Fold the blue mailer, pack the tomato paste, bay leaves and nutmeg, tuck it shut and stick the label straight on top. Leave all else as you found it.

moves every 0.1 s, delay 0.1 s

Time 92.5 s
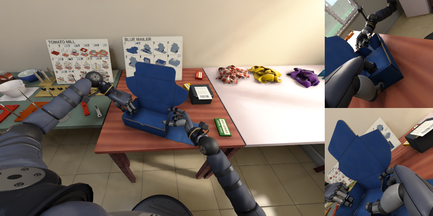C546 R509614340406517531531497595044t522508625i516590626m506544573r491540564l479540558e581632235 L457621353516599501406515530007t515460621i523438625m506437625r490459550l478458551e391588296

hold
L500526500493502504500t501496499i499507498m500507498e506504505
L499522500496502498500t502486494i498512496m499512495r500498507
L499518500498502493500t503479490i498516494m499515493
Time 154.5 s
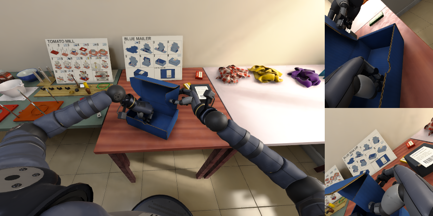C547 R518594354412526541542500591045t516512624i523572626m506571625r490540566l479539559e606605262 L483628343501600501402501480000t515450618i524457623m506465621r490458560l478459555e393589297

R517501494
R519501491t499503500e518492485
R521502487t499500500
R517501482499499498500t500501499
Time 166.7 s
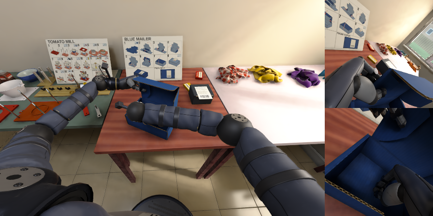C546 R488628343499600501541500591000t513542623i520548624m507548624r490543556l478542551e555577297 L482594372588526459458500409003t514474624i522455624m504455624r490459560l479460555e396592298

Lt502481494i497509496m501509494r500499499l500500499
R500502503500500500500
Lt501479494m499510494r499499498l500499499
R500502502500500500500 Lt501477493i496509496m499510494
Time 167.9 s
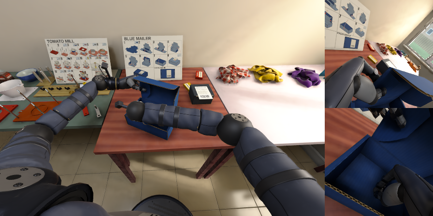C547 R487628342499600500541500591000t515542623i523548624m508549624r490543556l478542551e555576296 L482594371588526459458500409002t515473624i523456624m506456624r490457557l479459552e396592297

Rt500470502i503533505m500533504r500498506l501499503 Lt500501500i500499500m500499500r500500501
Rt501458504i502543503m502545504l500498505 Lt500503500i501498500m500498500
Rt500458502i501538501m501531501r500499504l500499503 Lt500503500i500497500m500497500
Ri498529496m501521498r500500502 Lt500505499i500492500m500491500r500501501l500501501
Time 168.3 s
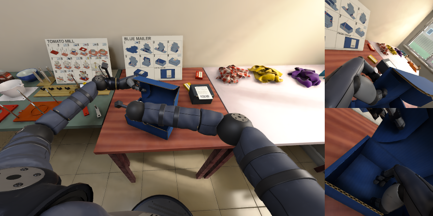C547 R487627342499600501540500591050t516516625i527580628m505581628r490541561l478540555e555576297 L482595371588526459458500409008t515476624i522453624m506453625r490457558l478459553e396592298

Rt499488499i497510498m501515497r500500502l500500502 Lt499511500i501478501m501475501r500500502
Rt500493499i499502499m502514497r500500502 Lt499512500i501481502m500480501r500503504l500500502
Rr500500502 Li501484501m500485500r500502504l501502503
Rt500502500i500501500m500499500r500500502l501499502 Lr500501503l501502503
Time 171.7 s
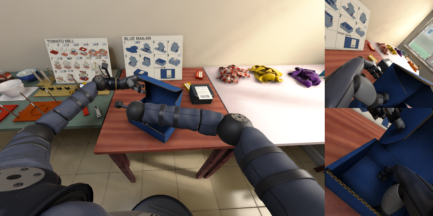C547 R488628342500600501541499591075t515502624i524592625m506592625r490540566l478539559e555576296 L482595371588526459458500409043t515486624i523429625m506428625r490460566l479461559e396592297

hold
Lt500499501
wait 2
Rt500495499
hold
Rm500502500
Rt500496500m500503500
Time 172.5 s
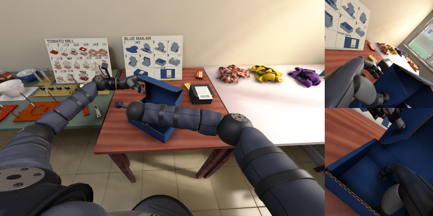C547 R488628342500600501541499591076t515501624i524592625m506591625r490540566l478539559e555576296 L482595371588526459458500409043t515487625i523429625m506428625r490460566l479461559e396592297

hold
Lt500499499
hold
Rt500498500 L499500500
Rt500499500
L498500500t500498500
Rt501500500m500502501 L497500500
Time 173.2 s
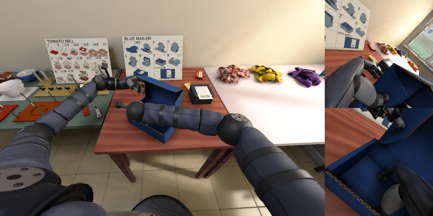C547 R487628342499600501541500591079t515499624i524592625m506593625r490540566l478539559e555576296 L482595371588526459458500409043t515487624i523429625m506428625r490460566l479461559e396592297

L495500501
R501498501t500501499 L493500502
R504492503499500499500 L490500503
R506480503500501499500t500501500m501500500 L487500505
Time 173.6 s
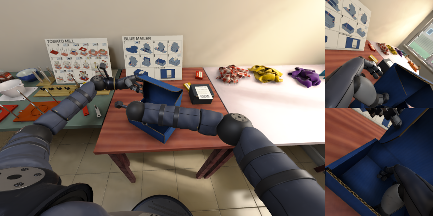C547 R488627342499600500541500591078t515500624i524592625m506594626r490540566l478539559e555576296 L480595372588526459458500409042t515486624i523429625m506428625r490460566l479461559e395592297

R504464501504501498500m500498500 L484499506
R500455493506501497500e499471506 L480499507t500498500
R497458479506501497500m500499499e497464506 L475500506t500496500
R497467466505500498500e500466504 L471500507t500494500
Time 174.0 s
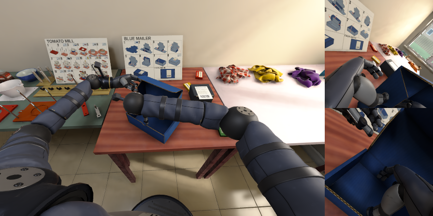C547 R489613342502600505542495591077t515501624i524592625m506593626r490540566l478539559e556568298 L472595374588526459458500409041t515485624i523429625m506428625r490460566l479461559e394591297

R500478457e502471502 L470500509t500494500
R508487455500499499500e508474502 L470499507501500502500
R521491459499496499500e520472500 L466499498504500508500
R533494464498494498500e532476498 L464499487506500513500
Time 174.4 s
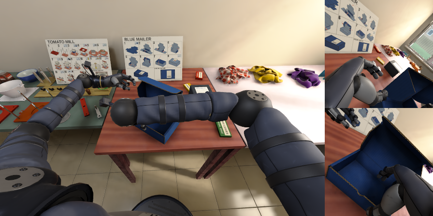C547 R490603325504599510541489591077t515501624i524592625m507593625r490540566l478539559e558555299 L459596378587527459458500409035t515479624i523429625m506428625r490460566l479461559e394589297

R541495470498493498500e539483495 L468498477507500515500
R545497475499493498500e545486492 L475499472507501516500
R547496479499492499500e550488488 L477498471507501516500
R548498481498492498500e552492484 L477499470508500516500
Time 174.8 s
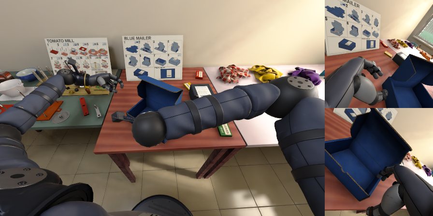C547 R506600312506599510531489594077t515501624i524592625m507593625r490540566l478539559e574546297 L445595369579549463458500409035t515478624i523429625m506428625r490460566l479461559e382578287

R549499486498492498500e554494478 L478499470508500516500
R550500492499492498500 L479498470507501516500
R552500500499492498500 L480498471507501516500e495421475
R553501505499492499500 L479499471507500516500e500441472
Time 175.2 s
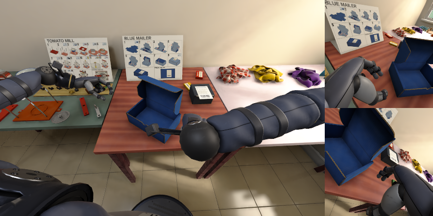C547 R528599306507599509519490598077t515501624i524592625m507593625r490540566l478539559e599543288 L434596356564571470457500409035t515478624i523429625m506428625r490460566l479461559e372550274

R553501507499492499500 L476499470508500516500e501458467
R552501506499493498500 L476500470507500516500e501469465
R551501504499493498500 L477500471507500515500e501479465
R551501501499492499500 L480501474506500514500e502484467
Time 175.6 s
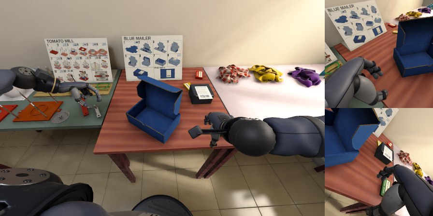C547 R551600308508599508507491599077t515501624i524592625m507593625r490540566l478539559e625544264 L423596344545587479458500409035t515478624i523429625m506428625r490460566l479461559e372530260

R551501497500492499500 L485501479505500512500e503488473
R550501494500492498500 L490500485503501508500e503490482
R549501493499492498500 L494500493501501504500
R548501494499493498500 L498501499500500501500
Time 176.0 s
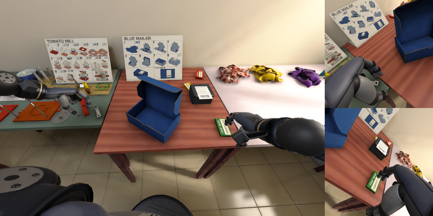C547 R573601307509599509494492600077t515501624i524592625m507593625r490540566l478539559e638548235 L416597335529595487458501409035t515478624i523429625m506428625r490460566l479461559e373524248

R549501497499493498500
R551501499500492499500
R551501500500492499500
R551501500499492498500
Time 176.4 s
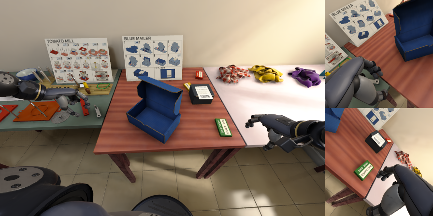C547 R595601305510599509483493598077t515501624i524592625m507593625r490540566l478539559e641552211 L415597334528595487458500409035t515478624i523429625m506428625r490460566l479461559e373523247

R550501500499492498500
R550502500499492498500
R550501500500491498500
R551501500500491498500
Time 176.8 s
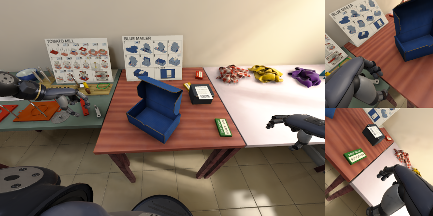C547 R618602305511599509471495596077t515501624i524592625m507593625r490540566l478539559e640554201 L415597334528595487458500409035t515478624i523429625m506428625r490460566l479461559e373523247

R551501500499492498500
R550502501499492498500
R550501501499492498500
R550501500499492498500
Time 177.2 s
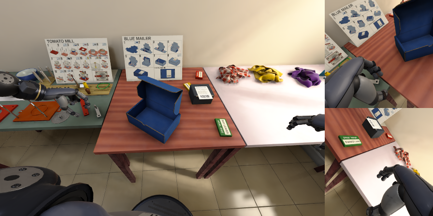C547 R640602306512599509459496591077t515501624i524592625m507593625r490540566l478539559e639554202 L415597334528595487458500409035t515478624i523429625m506428625r490460566l479461559e373523248

R550501500500492498500e502495518 Le500500500
R550501501500492498500
R549500501499492497500
R544502500499493497500
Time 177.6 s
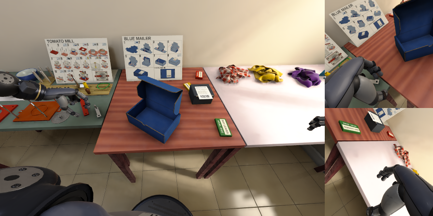C547 R663602306512599510448498586077t515501624i524592625m507593625r490540566l478539559e641552210 L415597334528595487458500409035t515478624i523429625m506428625r490460566l479461559e373523248

R537501500500495498500
R527500499500496499500
R513500499
R504500500
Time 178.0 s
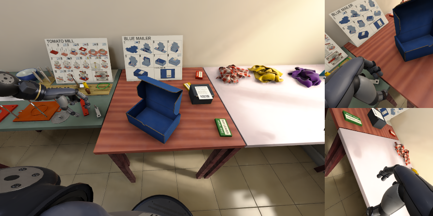C547 R679603306513598511441499581077t515501624i524592625m507593625r490540566l478539559e641552222 L415597334528595487458500409035t515478624i523429625m506428625r490460566l479461559e373523247

hold
hold
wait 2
L500499499
R501500499 L500498497
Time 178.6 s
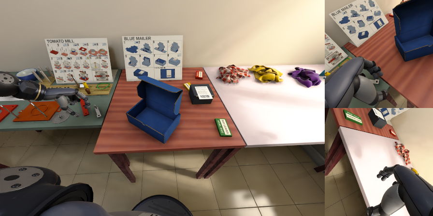C547 R680603306514598511441500580077t515501624i524592625m507593625r490540566l478539559e641552223 L415597334528595487458500409035t515478624i523429625m506428625r490460566l479461559e373523247

R502500499
L500499499
hold
hold
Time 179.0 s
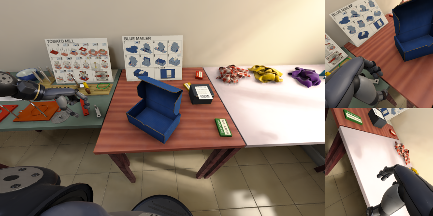C547 R680603306514598511441500581077t515501624i524592625m507593625r490540566l478539559e640552223 L415596333528595487458500409035t515478624i523429625m506428625r490460566l479461559e373523247

B502500503
B506500511
B512500523
R499500503 L499501501 B519501534
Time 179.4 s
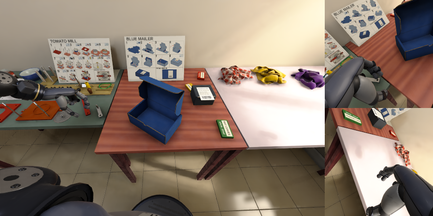C547 R680603306514598511441499581077t515501624i524592625m507593625r490540566l478539559e640552224 L415596334528595487458500409035t515478624i523429625m506428625r490460566l479461559e373523247

B525501544
R499500503 B530501552
B534502559
R499500501 L499500500 B537502567
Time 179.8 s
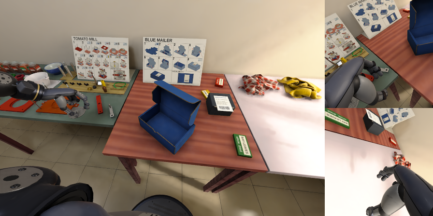C547 R680603306514598511441499581077t515501624i524592625m507593625r490540566l478539559e640552218 L415596333528595487458500409035t515478624i523429625m506428625r490460566l479461559e374523248

B539502571
B540502574
B540503575
B539503573
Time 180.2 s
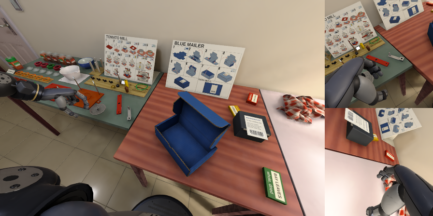C547 R680603306514598511441500580077t515501624i524592625m507593625r490540566l478539559e640552223 L415596333528595487458500409035t515478624i523429625m506428625r490460566l479461559e373523246

R499499500 B537502568
B533502561
B529502554
R500499498 B524501544
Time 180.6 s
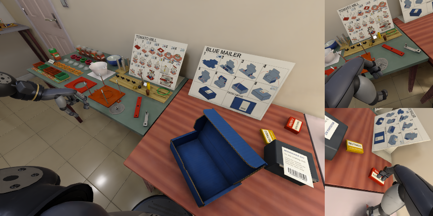C547 R680603306514598510441500580077t515501624i524592625m507593625r490540566l478539559e640552223 L415596333528595487458500409035t515478624i523429625m506428625r490460566l479461559e373523246

L500499499 B518501532
L501499499 B511501522
R501499497 B505501512
R501499496 L501499499
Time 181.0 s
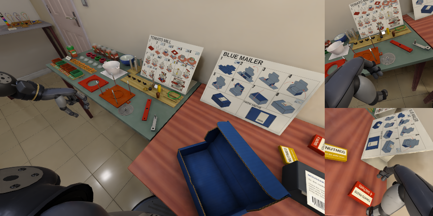C547 R680603306514598510441500580077t515501624i524593625m507593625r490540566l478539559e640552222 L415596333528595487458500409035t515478624i523429625m506428625r490460566l479461559e373523246

hold
R500500500
hold
hold
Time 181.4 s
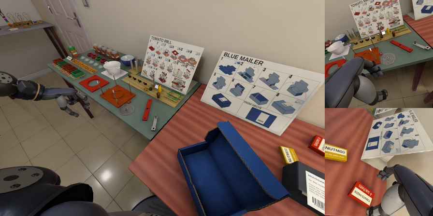C547 R680603306514598511441500581077t515501624i524592625m507593625r490540566l478539559e641552223 L415596334528595487458500409035t515478624i523429625m506428625r490460566l479461559e373523247

hold
hold
hold
hold
R501512502 B500500500
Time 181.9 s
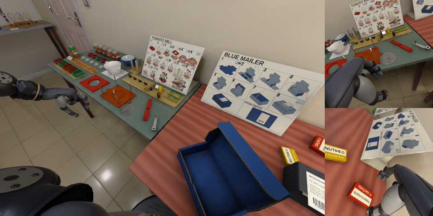C547 R680603306514598511441500581077t515501624i524592625m507593625r490540566l478539559e641552223 L415596334528595487458500409035t515478624i523429625m506428625r490460566l479461559e374523247

R501526504
R501535505
R502539505
R501536504
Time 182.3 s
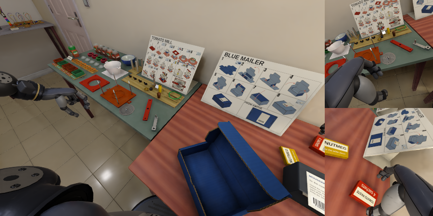C547 R680612307514598511441500581077t515501624i524592625m507593625r490540566l478539559e640555226 L415596334528595487458500409035t515478624i523429625m506428625r490460566l479461559e374523247

R500529502
R500522500
R500516500
R500508500
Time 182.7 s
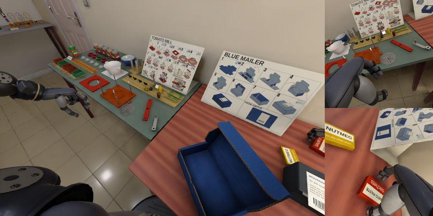C547 R681626308514598511441500581077t515501624i524592625m507593625r490540566l478539559e640561230 L415596333528595487458500409035t515478624i523429625m506428625r490460566l479461559e374523247

hold
hold
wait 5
Rt500505500i500495500m500495500
hold
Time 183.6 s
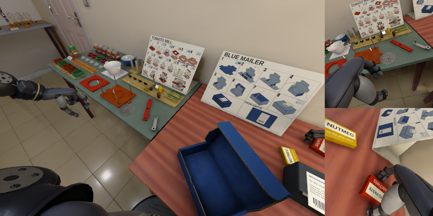C547 R681628308514598511441500581077t515501624i524592625m507593625r490540566l478539559e639562230 L415596333528595487458500409035t515478624i523429625m506428625r490460566l479461559e374523247

Rt500505500i500495500m500495500
Rt500505500i500495500m500495500
Rt500505500i500495500m500495500
Rt500505500i500495500m500495500
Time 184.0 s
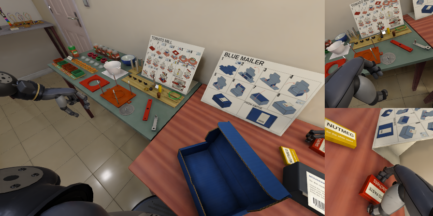C547 R681628308514598511441500581065t515506624i524587625m506587625r490540566l478539559e639562230 L415596333528595487458500409035t515478624i523429625m506428625r490460566l479461559e374523247

Rt499505500i500495500m500495500
Rt499505500i500495500m500495500
Ri500495500m500495500
Rt500504500i500495500m500495500
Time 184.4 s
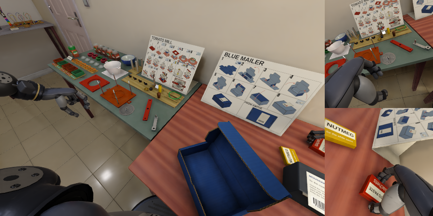C547 R681628308514598511441500581053t515512624i524581625m506581625r490540566l478539559e639562230 L415596333528595487458500409035t515478624i523429625m506428625r490460566l479461559e374523247

Rt500499500i500495500m500501500
Rt500502500i500499500m500499500
Rt501507500i499498500m500498500r500500498l501500499
Rr500500497l501500497
